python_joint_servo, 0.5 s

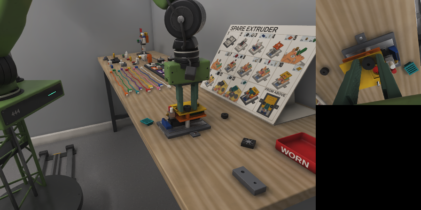R joints 7 39 110 1 31 -123, 804 -91 68, 0 1 -100, -90 -43 0, 30. Torso joints 597. Base. Camera 846 -644 317, -21 90 -38, 98 20 -7
arm.servo_j([0.123, 0.688, 1.915, 0.010, 0.540, -2.143])
arm.gripper.move(0.030)
torso.move(0.597)
base.move(0.000, 0.000, 0.000)

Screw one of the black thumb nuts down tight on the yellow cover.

arm.servo_j([0.124, 0.688, 1.916, 0.011, 0.540, -1.993])
arm.gripper.move(0.013)
